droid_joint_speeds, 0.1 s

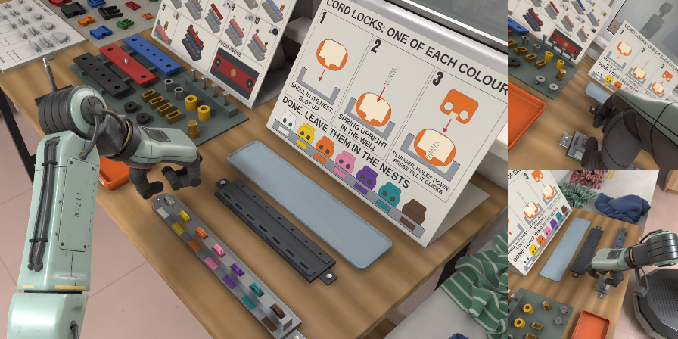R joints -28 22 100 -30 -97 44, 637 192 55, 0 0 -100, 89 -45 0, 10, tips 22 36 128, 23 77 130, 8 53 89, -13 48 80. Torso joints 585. Base. Camera 162 -255 713, 62 36 -70, 49 -87 -1

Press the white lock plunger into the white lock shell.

[0.08, 0.44, -0.40, 0.16, 0.12, -0.29, 0.90, 0.000, 0.000, 0.000, 0.000, 0.000, 0.000, 0.000, 0.000, 0.000, 0.000, 0.000, 0.000, 0.000, 0.000, 0.000, 0.00]
